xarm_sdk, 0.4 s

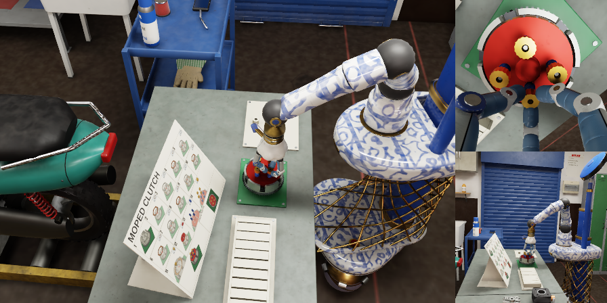R 482 134 102, 0 -1 -100, -100 7 0, 15, tips 0 -16 146, 12 7 145, -14 8 146. Base. Camera 735 972 1212, -9 -64 -76, -99 15 -1
arm.set_servo_cartesian([482.3, 133.6, 102.4, 179.8, -0.5, -94.0])
arm.set_gripper_position(87)
arm.move_thumb(0.0, -15.6, 145.9)
arm.move_index(12.4, 7.3, 145.2)
arm.move_middle(-13.8, 7.6, 146.0)
base.move(0.0, 0.0, 0.0)

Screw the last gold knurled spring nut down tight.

arm.set_servo_cartesian([482.4, 134.0, 107.8, 179.4, 0.2, -79.7])
arm.set_gripper_position(112)
arm.move_thumb(0.0, -18.5, 146.0)
arm.move_index(14.3, 8.8, 145.4)
arm.move_middle(-15.6, 9.2, 146.2)
base.move(0.1, 0.0, 0.0)
